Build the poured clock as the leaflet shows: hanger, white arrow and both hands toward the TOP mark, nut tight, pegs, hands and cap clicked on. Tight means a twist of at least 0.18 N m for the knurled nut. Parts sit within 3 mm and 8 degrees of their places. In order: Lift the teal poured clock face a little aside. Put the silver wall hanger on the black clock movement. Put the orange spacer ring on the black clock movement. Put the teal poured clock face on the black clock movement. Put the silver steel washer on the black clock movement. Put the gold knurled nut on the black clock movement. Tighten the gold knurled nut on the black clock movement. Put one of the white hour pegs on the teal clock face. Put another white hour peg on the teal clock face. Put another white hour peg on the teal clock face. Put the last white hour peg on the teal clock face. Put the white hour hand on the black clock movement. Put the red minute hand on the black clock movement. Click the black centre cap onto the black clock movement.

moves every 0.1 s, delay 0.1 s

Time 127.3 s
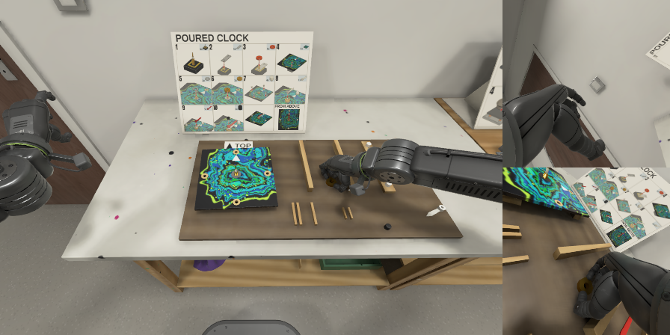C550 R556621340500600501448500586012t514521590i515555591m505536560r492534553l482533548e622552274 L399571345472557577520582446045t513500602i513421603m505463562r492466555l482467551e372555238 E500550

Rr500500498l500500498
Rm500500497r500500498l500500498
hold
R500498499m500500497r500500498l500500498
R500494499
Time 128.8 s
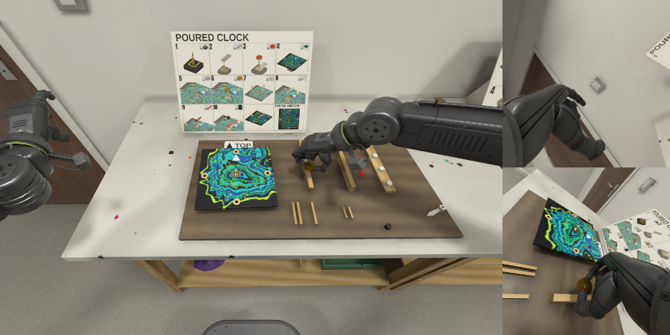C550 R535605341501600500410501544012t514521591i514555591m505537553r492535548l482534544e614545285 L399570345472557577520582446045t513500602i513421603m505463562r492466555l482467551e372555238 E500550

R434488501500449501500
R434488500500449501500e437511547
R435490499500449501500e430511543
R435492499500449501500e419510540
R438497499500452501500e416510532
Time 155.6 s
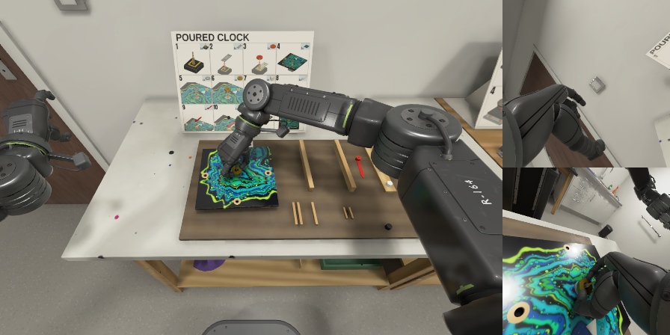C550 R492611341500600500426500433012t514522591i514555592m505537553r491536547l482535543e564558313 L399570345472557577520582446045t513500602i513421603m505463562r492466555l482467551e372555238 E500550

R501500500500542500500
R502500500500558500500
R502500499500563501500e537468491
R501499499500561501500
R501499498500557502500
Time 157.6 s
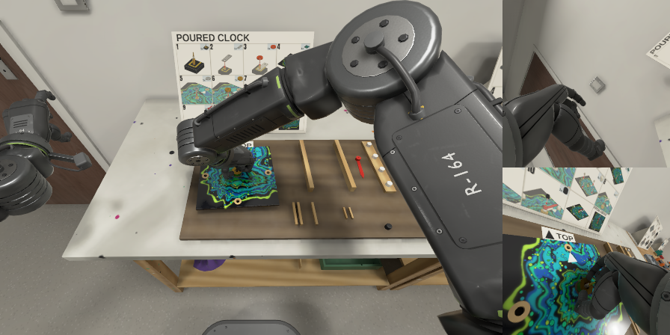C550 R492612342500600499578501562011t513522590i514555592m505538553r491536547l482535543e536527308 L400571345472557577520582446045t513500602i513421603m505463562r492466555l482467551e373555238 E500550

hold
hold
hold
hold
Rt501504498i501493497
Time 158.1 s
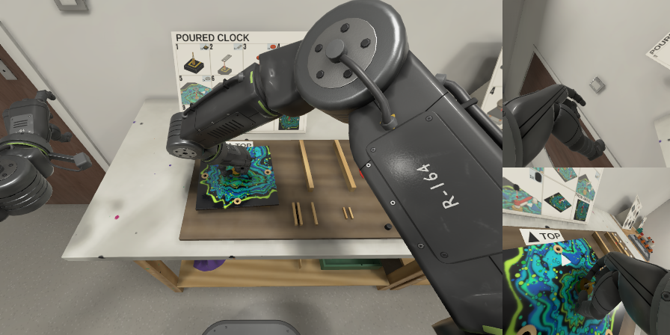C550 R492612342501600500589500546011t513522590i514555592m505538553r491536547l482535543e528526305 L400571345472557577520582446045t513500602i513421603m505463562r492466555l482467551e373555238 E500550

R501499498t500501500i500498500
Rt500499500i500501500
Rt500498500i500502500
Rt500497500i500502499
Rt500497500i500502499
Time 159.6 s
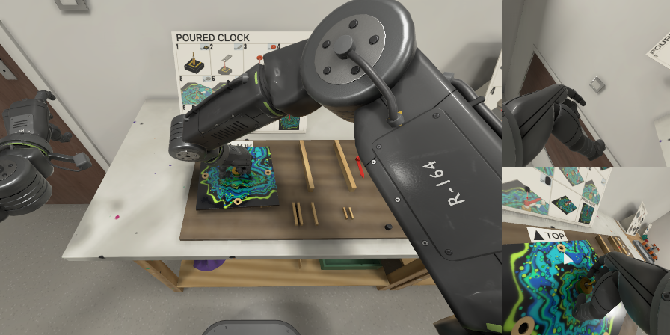C550 R492612342501600499581500559020t514517590i514561592m505537562r492535554l482533549e530526305 L400571345472557577520582446045t513500602i513421603m505463562r492466555l482467551e373555238 E500550

R501500499500436502500
R500499499501434502500e560506509
R499499497500433502500e565514506
R500500497500433501500e568522504
R501500498500433501500
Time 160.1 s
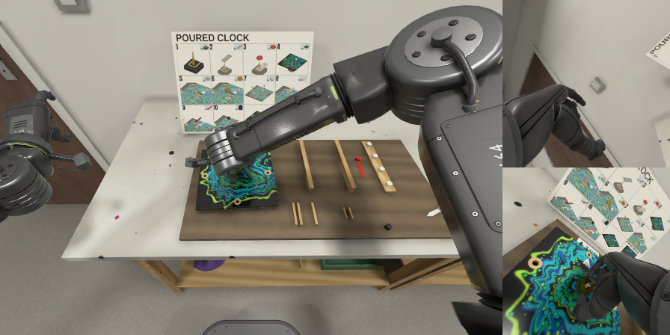C550 R492612341501600498504502600020t514517590i514561592m505537562r492534555l482532550e553529311 L399571345472557577520582446045t513500602i513421603m505463562r492466555l482467551e373555238 E500550

R502500498501433501500e548507495
R502500498501436502500
R502500498500443502500
R501499499500452502500
R500498501500458502500e504497498
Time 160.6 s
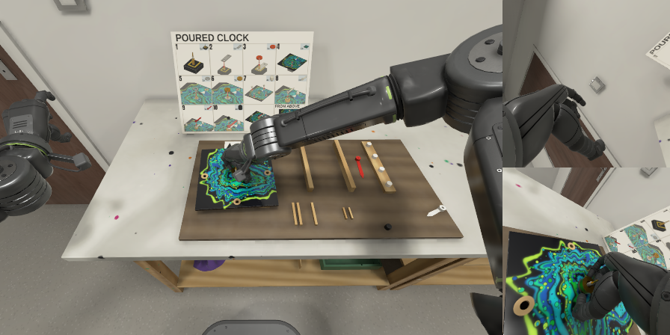C550 R492613341502600499424502565020t514517590i514561592m505537562r492534555l482532550e571531309 L399571345472557577520582446045t513500602i513421603m505463562r492466555l482467551e372555238 E500550

R500498501501459502500
R500499501501457502500
R501499499500453502500
R502500499500446501500
R501500498500439501500e483549507
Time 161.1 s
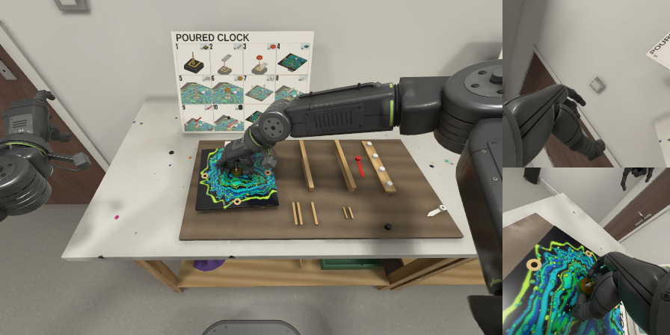C550 R491613341502600499401502510019t514517590i514561592m505537562r492534555l482532550e576541310 L399570345472557577520582446045t513500602i513421603m505463562r492466555l482467551e372555238 E500550

R501500498499435502500
R500500497499436502500
R500500497499453502500
hold
R501499498
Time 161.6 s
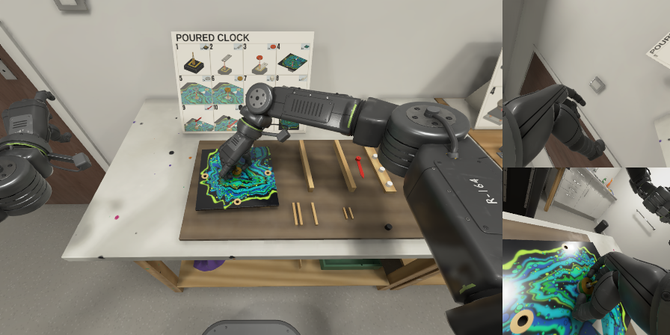C550 R492613341500600499423499436019t514517590i514561592m505537562r492534555l482532550e566557313 L399571345472558577520582446045t513500602i513421603m505463562r492466555l482467551e373555237 E500550

hold
hold
hold
R500499500t501505500i501495500
hold
R500500500i500495500
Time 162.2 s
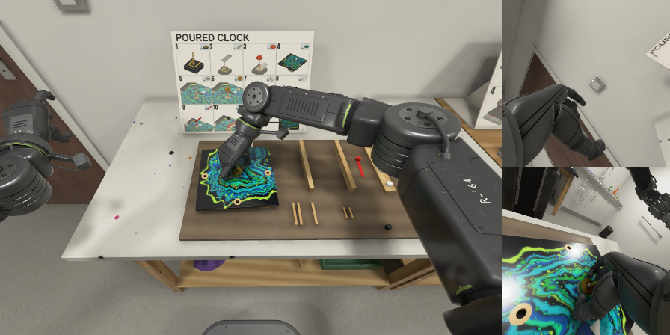C550 R492613341500600499427499432018t514518591i514561592m505537563r492534555l482532550e563558313 L399571345472557577520582446045t513500602i513421603m505463562r492466555l482467551e372555238 E500550

Rt500501500i500495500
Rt500498500i500499500
R501499499500504500500t500501499i501496498m500500499r500500499l500500499e502496500
R501500500500521500500t500506498i501494497m500500497r500500497l501500498e519493497
R502500500500541500500t500506498i501495497
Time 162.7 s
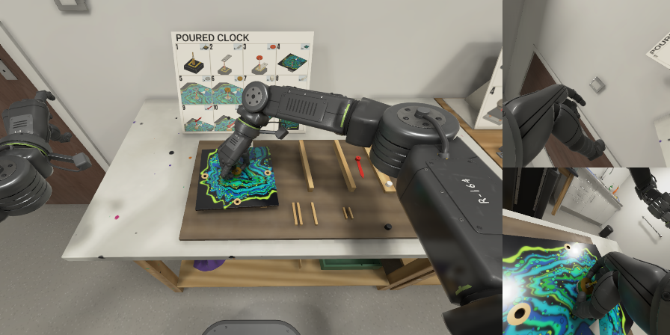C550 R491613341500600499426500433014t514519591i515556592m505537562r492534555l482532550e563557313 L399571345472557577520582446045t513500602i513421603m505463562r492466555l482467551e372555238 E500550

R502499499501556500500t499503499i500497499m500500497l501501498e542479493
R502498499501562501500t500502499m500500497r500500498l501500498
R502498498500560502500r500500498e524457492
R500498498500555503500t501502499i501495498m500500497r500500498l500500498e503441493
R500499498500549502500t501504499i501494498r500500498l500500498e477424492
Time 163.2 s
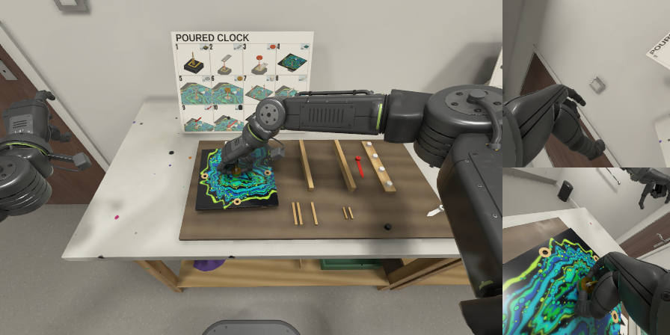C550 R492613342502600500400502497012t514522590i515556591m505537558r492534551l483533547e576548311 L399571345472557577520582446045t513500602i513421603m505463562r492466555l482467551e372555238 E500550

R501498498500541502500t501505498i501493497m500500497r500500498e461423490
R503498497499534501500r500500498l500501498e469449492
R503499497499531501500m500500498r500501498e491485497
R502499498500530500500m500501498
R502499499501539500500l500501499
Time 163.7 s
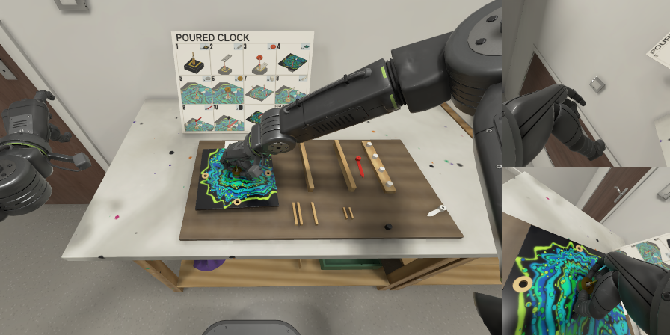C550 R492613341501600499415501553011t513523590i515555591m505537554r492534549l482534544e568524308 L399571345472557577520582446045t513500602i513421603m505463562r492466555l482467551e373555238 E500550

R501498499502550500500e496523508
R501498499502560500500r500501499
R500498499502565500500e474525511
R501498499502567500500e461517509
R501498498502567500500e445499503
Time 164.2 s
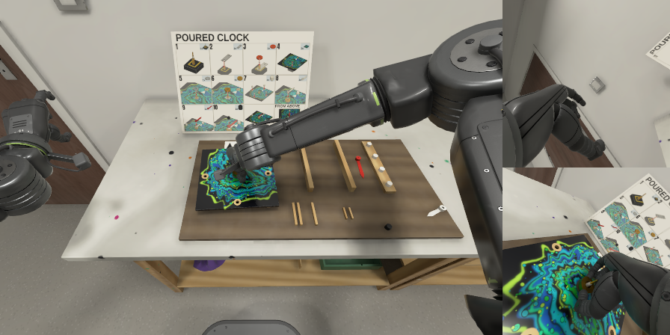C550 R492613341500600499468501595011t514523590i514556591m505538553r492536547l482535543e566533311 L399571345472557577520582446045t513500602i513421603m505463562r492466555l482467551e372555238 E500550

R501498498502567499500e436489498
R501498498501567498500e431484492
R501498497501568498500e428482485
R501498497501567498500e427483479
R500497498501553499500e442488480
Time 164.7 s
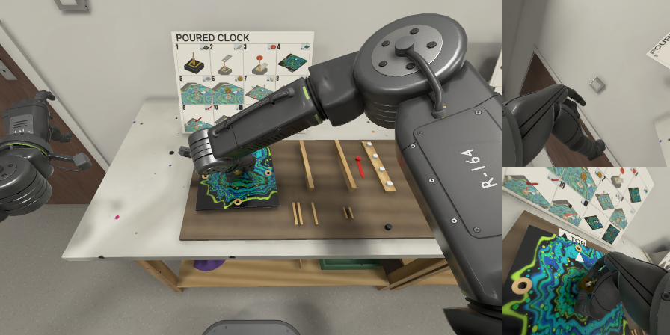C550 R492613341499600499558501581011t514523590i515555591m505538553r492536547l482535543e543530310 L400571345472557577520582446045t513500602i513421603m505463562r492466555l482467551e373555238 E500550

R500497498
hold
R501498498500504500500l500501500
Rt500501499i501496498
Rt500499499i500497499
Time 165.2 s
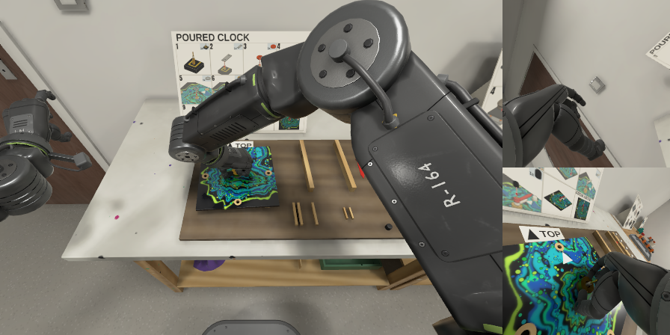C550 R492613341500600500589500546011t514523590i514556591m505538553r492536547l482535543e528526305 L400571345472557577520582446045t513500602i513421603m505463562r492466555l482467551e373555238 E500550

Rm500500501r499500501l500499501
hold
Rt501503499i501495499m500500502
R501498498t500503500
hold
hold
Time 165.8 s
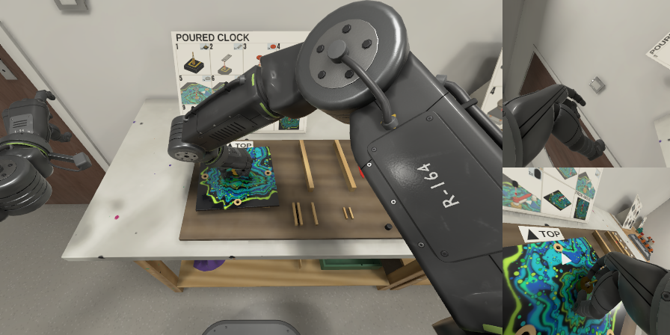C550 R492613341500600500589500546012t515522590i515555592m505538555r491536548l481534544e528526305 L400571345472557577520582446045t513500602i513421603m505463562r492466555l482467551e373555238 E500550

hold
Rt500501499i500498499
Rt500499500i500501500
hold
Rt500498500i500502500
Rt500497500i500502500
Rt499496500i499504500
hold
Rm500499504r500499503l500500502
Ri500501499m500500505l500500503
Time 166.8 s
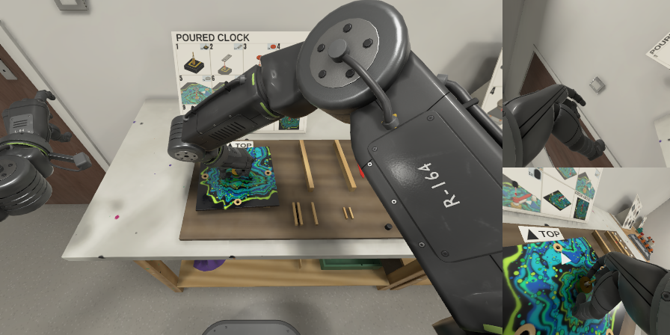C550 R492613341500600500589500546019t514517591i514560592m505538555r491536548l481534544e528526305 L400571345472557577520582446045t513500602i513421603m505463562r492466555l482467551e373555238 E500550

Rm500500505r500500503l500499502
Rt500501500m500500504r500500503l500500502
Rm500499503l501498503
R502500499500485500500e511500504
R501500499500464500500r500500502l501499502e531505512
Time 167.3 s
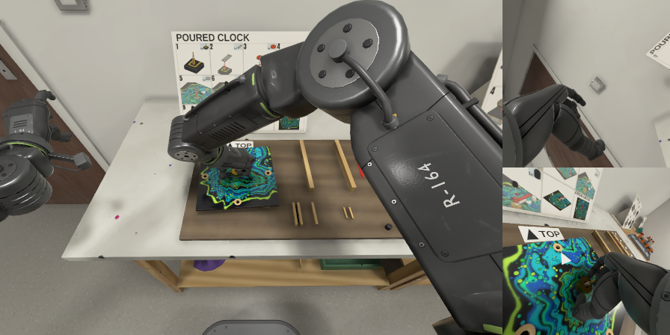C550 R492613341500600500589500546019t514517591i514561591m505537561r491535553l481534547e528526305 L400571345472557577520582446045t513500602i513421603m505463562r492466555l482467551e373555238 E500550

R501500498500447500500e552511518
R500499499500438501500l500501501e559510516
R500498499500435501500r500499501e559506511
R500498498500433501500e561509507
R499499497500433501500e568519505
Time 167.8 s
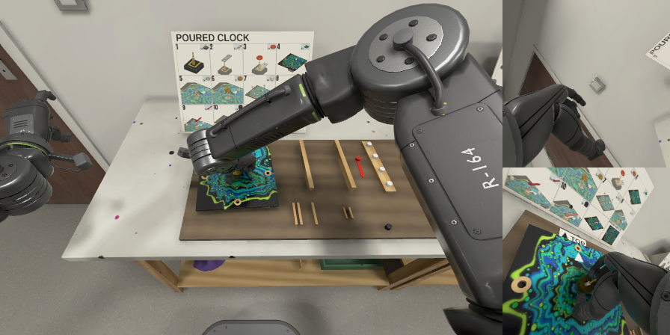C550 R492613341501600500541500591019t514518591i514561591m505536562r491535555l482533550e546529310 L400571345472557577520582446045t513500602i513421603m505463562r492466555l482467551e372555238 E500550

R500499498500433501500
R501499499501433501500
R502499499500433501500
R501500499500440501500e523489493
R501499499500449502500
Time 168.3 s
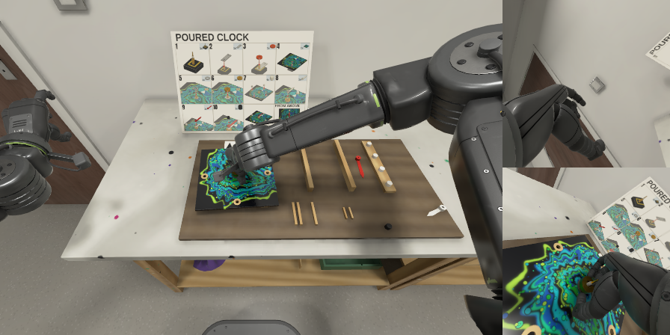C550 R492613341502600499449502586019t514518591i514561591m505536562r491534555l482533550e569532310 L399570345472557577520582446045t513500602i513421603m505463562r492466555l482467551e372555238 E500550

R500498499500458502500e496481495
R500498501501462502500m500500501
R499498501502461501500
R499498501501458501500m500500502
R500499499500454501500
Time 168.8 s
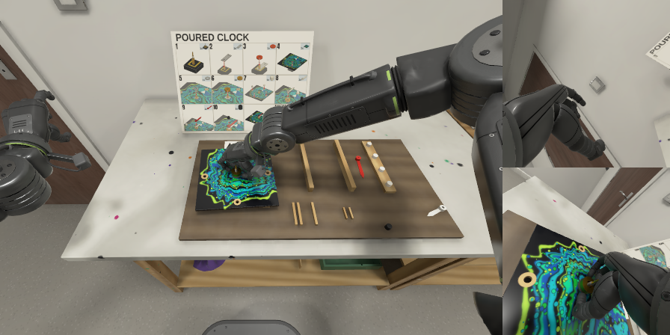C550 R492613341501600500408501539019t514518591i514562591m505536562r491534555l482533550e572530309 L399570345472557577520582446045t513500602i513421603m505463562r492466555l482467551e372555237 E500550

R502499499499447501500m500501501e503559506
R502500499499440501500
R500499498500435501500
R499499498499438502500m500500499e455526508
R500499498499455502500
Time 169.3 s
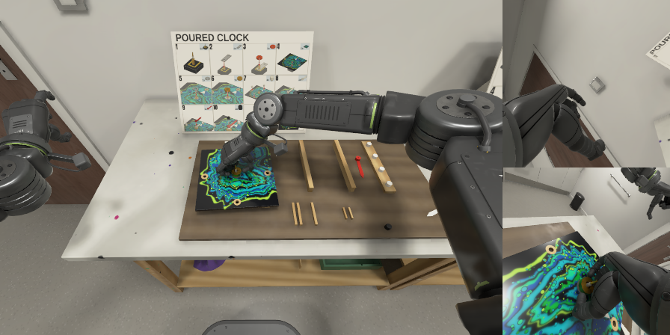C550 R492613341502600500406502465019t514518591i514562591m505537564r491534555l482533550e572553312 L399571345472557577520582446045t513500602i513421603m505463562r492466555l482467551e372555238 E500550

hold
hold
hold
hold
hold
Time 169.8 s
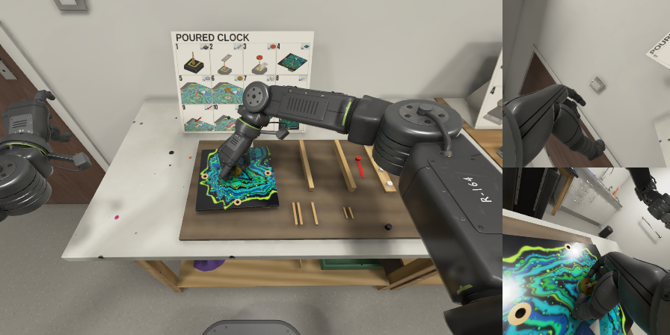C550 R491613341499600499427499432019t514518591i514562591m505537563r491534555l482533550e563556313 L399571345472557577520582446045t513500602i513421603m505463562r492466555l482467551e372555238 E500550

R500500499t500505500i500495500
R500500500
Rt501504500
R500499499t500498499i501495500
Rt500498499i500499500
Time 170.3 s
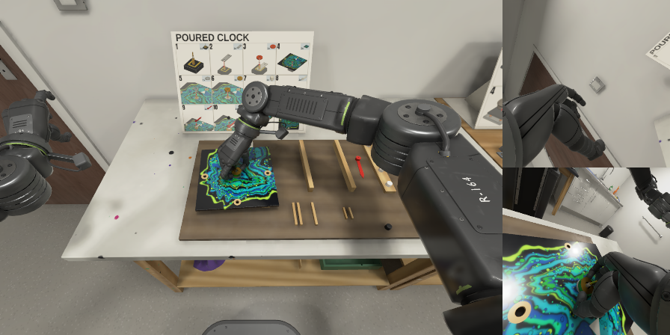C550 R491613341500600500427500432014t514520591i514557591m505537563r491534555l482533550e563556313 L399571345472557577520582446045t513500602i513421603m505463562r492466555l482467551e372555238 E500550

R500499499501504500500t500502499i501497499m500500499l501500499
R501499500501521500500t500507498i501495497m500500497r500500498l501500498
R502499500501541500500t500509498i501493497e534487495
R502499499500556500500t500506498i501495498m500500497r500500497l501500498
R502498499500562501500t501506498i501495498m500500497l501500498
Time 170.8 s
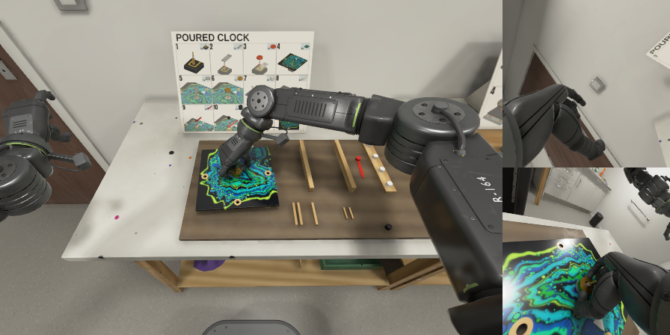C550 R491613341501600501411502454012t514521590i515555590m505537560r491534554l482533548e568555313 L399571345472557577520582446045t513500602i513421603m505463562r492466555l482467551e372555237 E500550

R501498498500560502500i501494498r500500498e522456492
R500498497501555503500t502508498i501492498m500500497r500500498l500500498e499438493
R500498497501548503500r500500498l500500498
R501498497500540502500e459426490
R502499496499533501500t502508497i501492497m500500498r500501498l500500498e468452492
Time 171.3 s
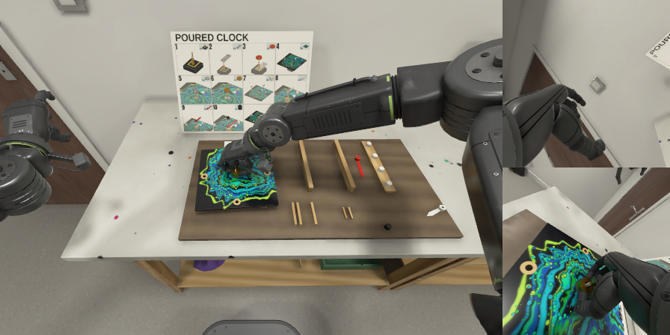C550 R491613342501600501405500532011t513522591i515554591m505537556r492534550l482533545e573535310 L399570345472557577520582446045t513500602i513421603m505463562r492466555l482467551e372555238 E500550

R501499496499529501500
R501500497500528500500
R501499498501534500500m500501498r500501498l500501499
R501499499501546500500e499521507
R501499499502557501500
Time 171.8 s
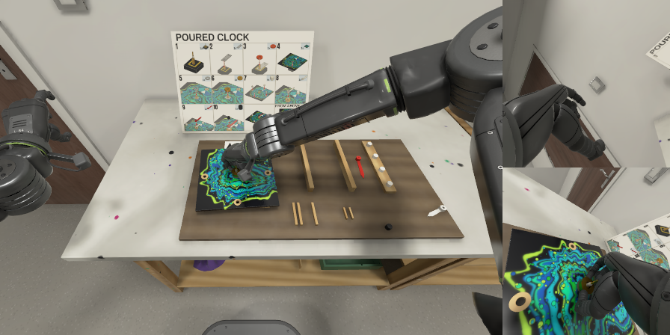C550 R492613341501600499428501570011t513523590i515555591m505538553r492535548l482534544e569527308 L399570345472557577520582446045t513500602i513421603m505463562r492466555l482467551e372555237 E500550

R500498499502564501500e477527511
R501498498502566500500e464520510
R501499498502567500500e448504505
R501499498502567499500e436490499
R501498498502567499500e432487494
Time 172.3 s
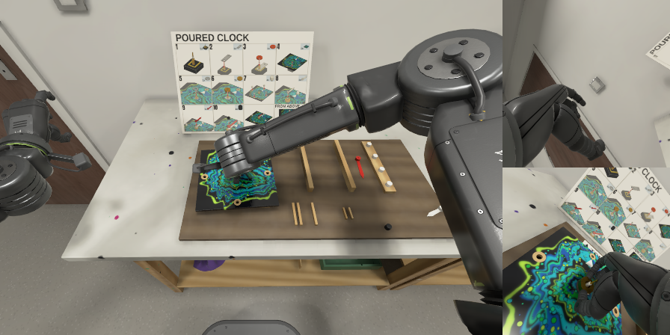C550 R492613341499600500519500598011t514523590i515555591m505538553r492535547l482534543e554533312 L399571345472557577520582446045t513500602i513421603m505463562r492466555l482467551e372555237 E500550

R501498497501567499500e428483487
R501498497501567499500e426482480
R500498498501558499500e434485478
R499497498501538499500
hold
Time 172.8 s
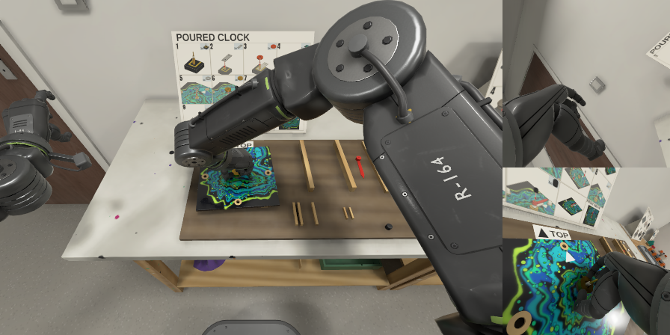C550 R492613341500600500584499555011t515523590i515555591m505538553r492535547l482534543e533527307 L400571345472557577520582446045t513500602i513421603m505463562r492466555l482467551e373555238 E500550

hold
R501498499500502500500
Rt501504498i500494498r500501499l500501499
Rt501502499i500496499l500501500
Rt501501499i500497499r500501500
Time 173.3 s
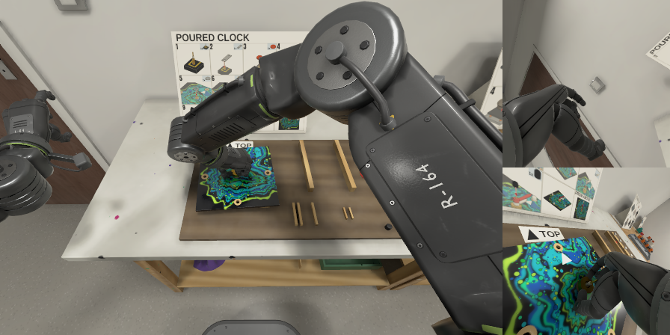C550 R492613341501600501589499546011t515523591i514555592m505538553r492536547l482535543e528527305 L400571345472557577520582446045t513500602i513421603m505463562r492466555l482467551e373555238 E500550

Rt500501499i500498499r500500501l500500501
Rt499500500i501500500l500499500
Rt499499500i500501500r500499500
R501499498t499498500i500501500
Rt500497500i500502499
Rt500495499i500504499m500500501r500500501l501500501
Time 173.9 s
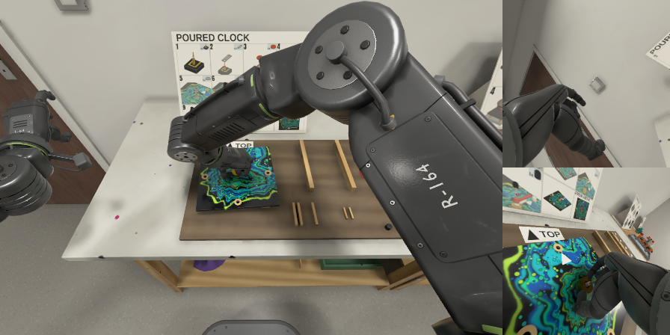C550 R492613341501600501589499546014t514521591i514558592m505538553r492535547l481534543e528527305 L400571345472557577520582446045t513500602i513421603m505463562r492466555l482467551e373555238 E500550

Rt500497499i500505499m500499504r500498502
Rt500498500i499503500m500498506r500499505l501499504
Rm500499506r500499504
Rm500500505
Ri500499500m500500504r500500502
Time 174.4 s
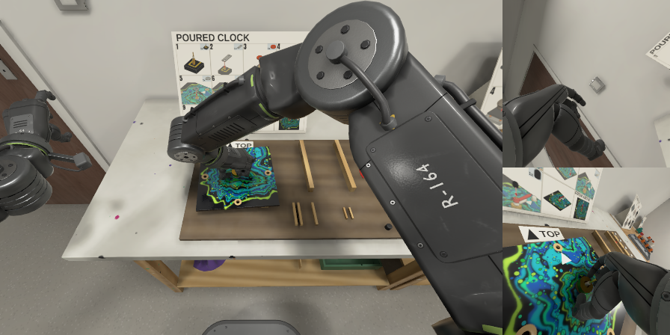C550 R492613341501600501589499546020t514517591i514562592m505536559r492534552l482533547e528527305 L400571345472557577520582446045t513500602i513421603m505463562r492466555l482467551e373555238 E500550

R501499499500498500500l500500501
R501500499500481500500r500500502l500500501e514500505
R501500499500460500500r500500502l500500501e536505513
R501500499500444500500l500500501e556513519
R500499499500437500500l500500501
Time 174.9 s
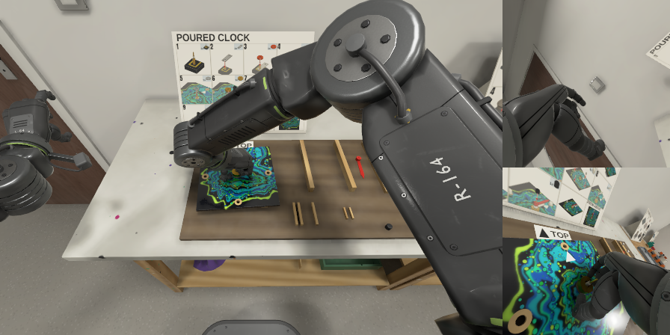C550 R492613341501600500574499567019t514517591i514561592m505536562r492534554l482533548e532526306 L400571345472557577520582446045t513500602i513421603m505463562r492466555l482467551e373555238 E500550

R500499499500435501500r500500501l500500501e559506510
R499499498500433501500l500500501e563510507
R499499498500433501500e569520505
R501499498500433501500l501500501
R502499499500433501500
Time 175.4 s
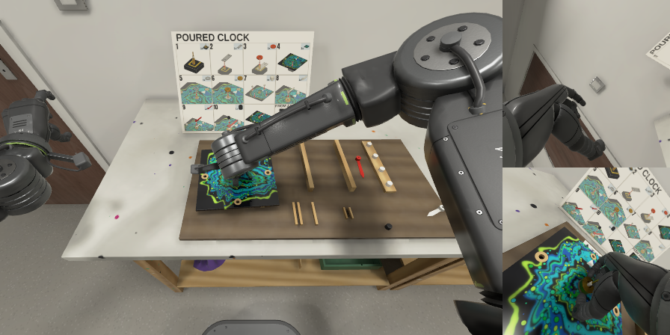C550 R491613341501600500491500600019t514517591i514561592m505536562r492534556l482533549e557530311 L399570345472557577520582446045t513500602i513421603m505463562r492466555l482467551e372555238 E500550

R501499499500434500500
R500499499500442501500e518486493
R500499499500451501500m500501501
R500499499500460502500e493481496
R499498500501464501500
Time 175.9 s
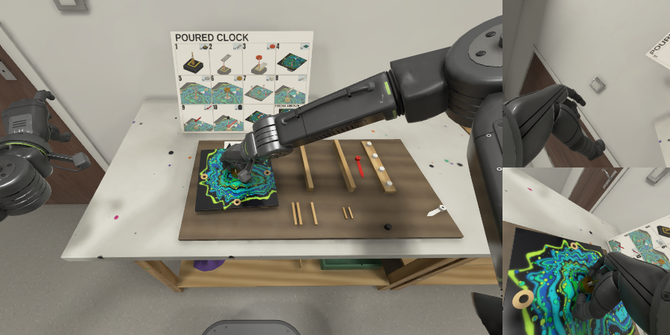C550 R491614341502600499420502560019t514517591i514561592m505536561r492534556l483533550e570529309 L399571345472557577520582446045t513500602i513421603m505463562r492466555l482467551e372555237 E500550

R498498501502463501500m500500503
R499499500501459501500
R501499499500454501500
R503500499499447501500
R502500499499440501500e481549508
